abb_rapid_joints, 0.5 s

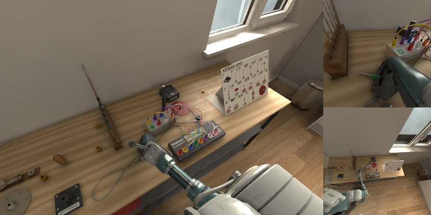R joints -7 13 -16 98 -12 -46 76, 499 -126 -3, 32 40 -86, 78 -63 0, 0, tips 18 34 106, 19 56 108, 6 43 71, -10 40 63, -21 39 56. Torso joints 782. Base. Camera 119 -42 741, 57 -33 -75, -51 -86 0
MoveAbsJ [-6.6,12.7,-15.5,97.8,-11.8,-45.7,75.7], vmax, fine, tool0;
g_MoveTo 0.3;
Set_thumb [17.5,34.2,106.2];
Set_index [19.2,55.8,107.8];
Set_middle [6.3,43.1,71.3];
Set_ring [-9.6,40.1,62.8];
Set_little [-21.0,39.4,56.5];
Set_torso [782.1];
Set_base [0.0,0.0,0.0];

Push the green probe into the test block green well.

MoveAbsJ [-6.6,12.7,-15.5,97.6,-11.7,-45.5,75.7], vmax, fine, tool0;
Set_thumb [18.9,45.1,101.0];
Set_index [20.7,45.0,101.7];
Set_middle [6.3,43.2,66.3];
Set_ring [-9.5,41.1,57.5];
Set_little [-20.7,40.2,52.6];
Set_base [-0.1,0.1,0.0];
